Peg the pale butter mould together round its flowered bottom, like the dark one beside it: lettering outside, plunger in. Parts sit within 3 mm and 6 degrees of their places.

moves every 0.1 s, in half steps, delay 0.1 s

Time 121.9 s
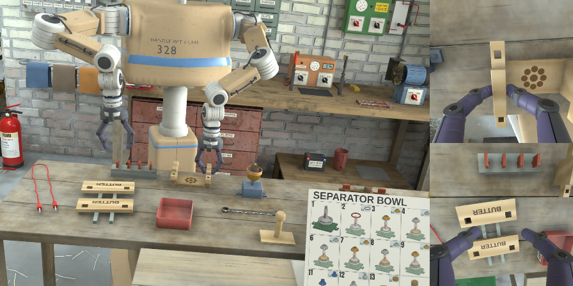C523 R432658616510599503599490495070t500456646i500542647e378566618 L513688642501600499400501503014t500513646i500483646e553584653

R496514502501520499500 L503466503500496500500t500519500i500484500
R492522500503532500500 L501442501497476506500t500517500i500487500
R490528499504542498500 L501422501495454512500t500512500i500492500
R490528499504546498500 L506426500494438516500t500503500i500498500
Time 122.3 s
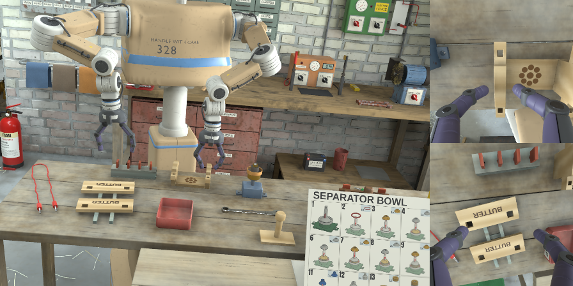C523 R431661615511599503598490482097t500443646i500556647e376568619 L513681642499600498400499495041t500529646i500471646e556579653

R489526500504548498500 L506434497494426519500e557472512
R489526500506548497500 L504440496495420520500
R490526499506546497500 L503444494498422523500
R489526498506548497500e490512507 L504446493500422527500
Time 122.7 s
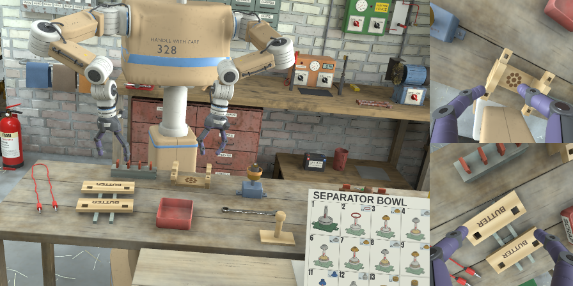C523 R429668615513599503585490449097t500443646i500556647e373573621 L514666641489599490416485447046t500532646i500469646e568573655

R490526499507548498500e492510506 L504448493501422528500
R490526499507548498500e493516507 L504450493504424528500
R490526502507546498500e490522510 L504450493507426531500
R490526499506546497500e493522510 L504450493508426532500
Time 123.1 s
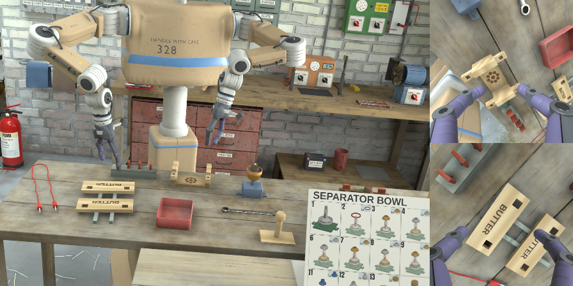C523 R426674614516599503561493421097t500443646i500556647e371576623 L514655638478596481463473411046t500532646i500469646e579571660

R492528500507546498500 L504450493510426534500
R493532502507546498500 L504448493513428536500
R493534502507544498500 L504448493514432538500
R496534502504534498500 L505446491514434538500
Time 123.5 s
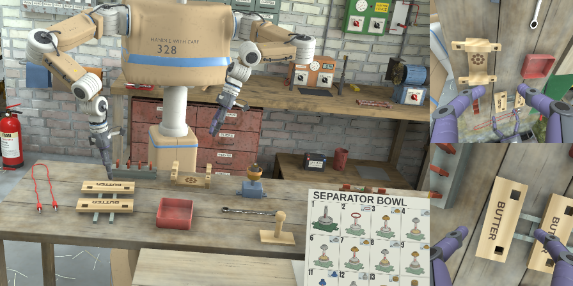C523 R424681613518598503531497405097t500443646i500556647e369581625 L514644636467590472522478405046t500532646i500469646e589570666

R499528501504522498500 L504448490514440535500
R500518503501510499500 L503460494511458526500
R501510501 L501474499506478517500
L501486501503490508500
